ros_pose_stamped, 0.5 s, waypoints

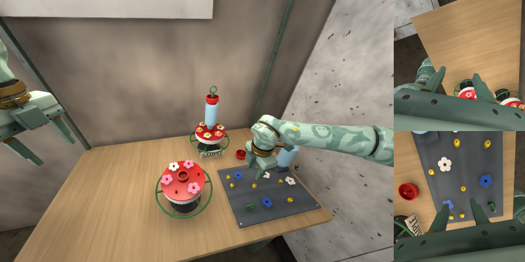R 469 -226 100, 3 -9 -100, -97 -24 -1, 46. L 379 339 317, 1 0 -100, 95 -32 1, 60. Base. Head 0 38. Camera 159 0 541, 79 0 -61, 0 -100 0
right_pose: {position: {x: 0.4694, y: -0.2265, z: 0.1002}, orientation: {x: 0.786, y: -0.616, z: 0.041, w: 0.027}}
right_gripper: {position: 0.0459}
left_pose: {position: {x: 0.3786, y: 0.3393, z: 0.3168}, orientation: {x: 0.811, y: 0.585, z: 0.004, w: 0.004}}
left_gripper: {position: 0.0596}
base: {forward: 0.0000, left: 0.0000, turn_left: 0.000}
head: {pan: 0.000, tilt: 0.661}

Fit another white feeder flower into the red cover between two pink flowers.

right_pose: {position: {x: 0.5127, y: -0.3110, z: 0.0593}, orientation: {x: 0.838, y: -0.541, z: 0.061, w: 0.041}}
left_pose: {position: {x: 0.3786, y: 0.3394, z: 0.3169}, orientation: {x: 0.811, y: 0.585, z: 0.005, w: 0.004}}
base: {forward: 0.0002, left: 0.0001, turn_left: 0.000}
head: {pan: -0.003, tilt: 0.661}
